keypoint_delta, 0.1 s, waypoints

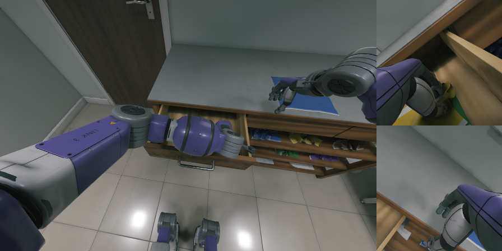R 325 342 329, 0 100 0, 12 0 99, 50, tips 14 14 124, 21 79 125, 4 79 125, -13 80 122. L 164 531 298, 2 99 15, -15 15 -98, 17, tips 14 -31 124, 21 -63 126, 4 -64 126, -12 -64 121. Base. Head 8 56. Camera 1225, 0 83 56, 100 0 0

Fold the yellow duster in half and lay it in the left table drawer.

R500500500500500504499501495t500500500i499500500m500499500r500500500 L500501498498501486502499508t502508500i500495500m500495500r500495500 B500500500 E500499
